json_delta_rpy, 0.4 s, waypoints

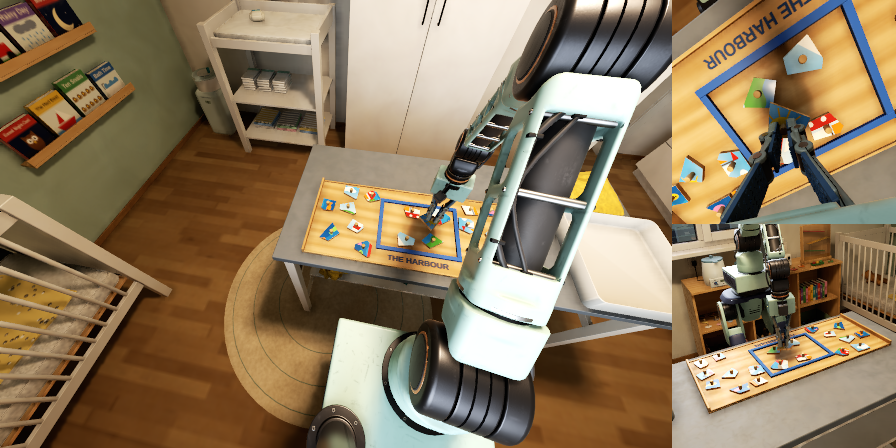R 509 -75 79, 0 0 -100, 26 97 0, 10. Base. Camera -11 149 727, 54 11 -83, 20 -98 0

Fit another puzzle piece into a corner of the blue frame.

{"arm": {"position": {"x": 39.2, "y": 95.1, "z": -0.7}, "rotation": {"roll": 0.2, "pitch": 0.0, "yaw": -25.9}, "grip": 0.00}}
